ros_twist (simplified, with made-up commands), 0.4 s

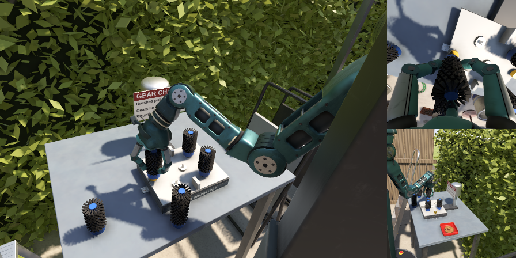R 79 448 117, 0 1 -100, 63 -77 -1, 42, tips 0 -29 152, 26 15 152, -24 14 152. Base. Camera -390 206 624, 79 22 -57, 33 -94 10

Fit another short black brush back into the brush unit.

twist: {linear: {x: 0.190, y: 0.032, z: 0.002}, angular: {x: 0.00, y: 0.02, z: 0.07}}
gripper: {position: 0.027}
thumb: {thumb_x: 0.000, thumb_y: 0.000, thumb_z: 0.000}
index: {index_x: 0.000, index_y: 0.000, index_z: 0.000}
middle: {middle_x: 0.000, middle_y: 0.000, middle_z: 0.000}
cmd_vel: {linear: {x: 0.000, y: 0.000}, angular: {z: 0.000}}
